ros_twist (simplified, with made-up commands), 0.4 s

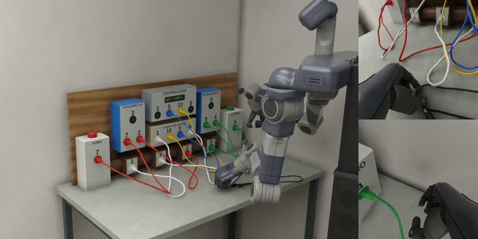R 486 -492 155, 28 5 -96, -35 -92 -16, 13, tips 17 27 106, 17 67 108, 6 43 74, -10 40 66, -21 39 60. L 425 -66 14, 26 -34 -91, -80 -61 0, 2, tips 17 -34 124, 16 -59 125, 6 -43 74, -10 -40 66, -21 -39 59. Base. Camera -388 1478 769, 54 -80 -26, -83 -56 1

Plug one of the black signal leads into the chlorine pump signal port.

right_twist: {linear: {x: 0.000, y: 0.000, z: 0.000}, angular: {x: 0.00, y: 0.00, z: 0.00}}
right_gripper: {position: 0.014}
right_thumb: {thumb_x: 0.000, thumb_y: 0.000, thumb_z: 0.000}
right_index: {index_x: 0.000, index_y: 0.000, index_z: 0.000}
right_middle: {middle_x: 0.000, middle_y: 0.000, middle_z: 0.000}
right_ring: {ring_x: 0.000, ring_y: 0.000, ring_z: 0.000}
right_little: {little_x: 0.000, little_y: 0.000, little_z: 0.000}
left_twist: {linear: {x: 0.001, y: 0.105, z: 0.002}, angular: {x: 0.00, y: -0.01, z: -0.05}}
left_gripper: {position: 0.005}
left_thumb: {thumb_x: -0.003, thumb_y: 0.001, thumb_z: -0.002}
left_index: {index_x: -0.003, index_y: -0.002, index_z: -0.001}
left_middle: {middle_x: 0.000, middle_y: 0.000, middle_z: 0.000}
left_ring: {ring_x: 0.000, ring_y: 0.000, ring_z: 0.000}
left_little: {little_x: 0.000, little_y: 0.000, little_z: 0.000}
cmd_vel: {linear: {x: 0.000, y: 0.000}, angular: {z: 0.000}}
